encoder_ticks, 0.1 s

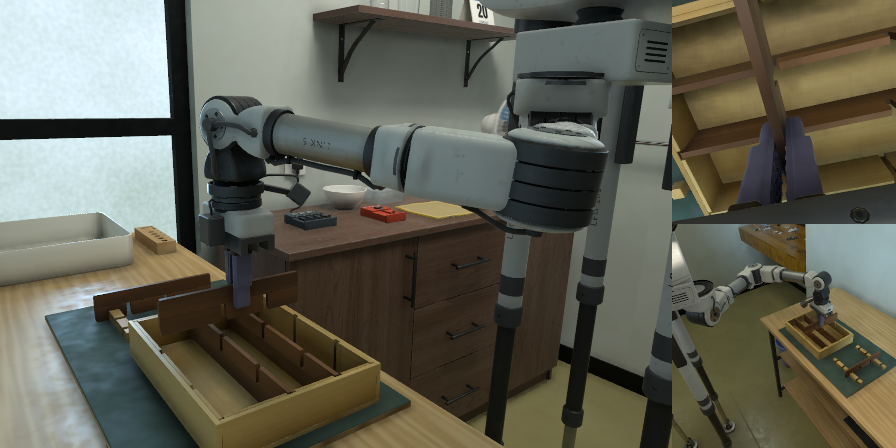R joints -42 89 84 105 90 96 111, 727 -90 911, 0 0 -100, -11 99 0, 5. Torso joints 621. Base. Camera 950 529 1166, -50 -83 -23, -86 51 2
1576,3056,3006,3237,3071,3142,3310,5,621,0,0,2048

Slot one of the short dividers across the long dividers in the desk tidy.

1574,3046,3020,3240,3085,3130,3310,0,621,0,0,2048
